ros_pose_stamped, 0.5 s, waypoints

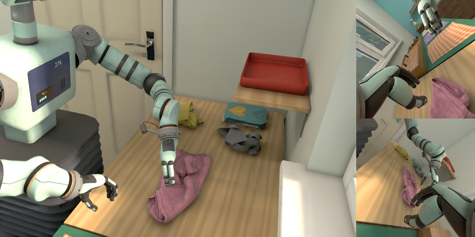R 382 -223 138, 16 11 -98, 47 87 18, 33, tips 12 17 104, 18 63 105, 3 63 105. L 510 -66 119, 14 -13 -98, -36 92 -18, 31, tips 13 -18 104, 18 -61 105, 4 -61 105. Base. Camera 719 -689 723, -24 82 -52, 95 30 2
right_pose: {position: {x: 0.3824, y: -0.2228, z: 0.1377}, orientation: {x: 0.246, y: 0.964, z: 0.075, w: 0.062}}
right_gripper: {position: 0.0333}
right_thumb: {thumb_x: 0.0121, thumb_y: 0.0166, thumb_z: 0.1043}
right_index: {index_x: 0.0179, index_y: 0.0625, index_z: 0.1054}
right_middle: {middle_x: 0.0032, middle_y: 0.0625, middle_z: 0.1053}
left_pose: {position: {x: 0.5102, y: -0.0662, z: 0.1195}, orientation: {x: -0.188, y: 0.977, z: -0.079, w: 0.059}}
left_gripper: {position: 0.0308}
left_thumb: {thumb_x: 0.0129, thumb_y: -0.0178, thumb_z: 0.1043}
left_index: {index_x: 0.0178, index_y: -0.0612, index_z: 0.1054}
left_middle: {middle_x: 0.0035, middle_y: -0.0612, middle_z: 0.1052}
base: {forward: 0.0000, left: 0.0000, turn_left: 0.000}

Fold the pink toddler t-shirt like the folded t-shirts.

right_pose: {position: {x: 0.3827, y: -0.2231, z: 0.1375}, orientation: {x: 0.246, y: 0.964, z: 0.075, w: 0.062}}
right_gripper: {position: 0.0334}
right_thumb: {thumb_x: 0.0123, thumb_y: 0.0164, thumb_z: 0.1043}
right_index: {index_x: 0.0179, index_y: 0.0626, index_z: 0.1054}
right_middle: {middle_x: 0.0032, middle_y: 0.0626, middle_z: 0.1052}
left_pose: {position: {x: 0.4649, y: -0.0315, z: 0.0597}, orientation: {x: -0.458, y: 0.883, z: -0.092, w: 0.050}}
left_gripper: {position: 0.0326}
left_thumb: {thumb_x: 0.0128, thumb_y: -0.0159, thumb_z: 0.1043}
left_index: {index_x: 0.0178, index_y: -0.0622, index_z: 0.1054}
left_middle: {middle_x: 0.0035, middle_y: -0.0613, middle_z: 0.1052}
base: {forward: 0.0000, left: -0.0002, turn_left: 0.000}
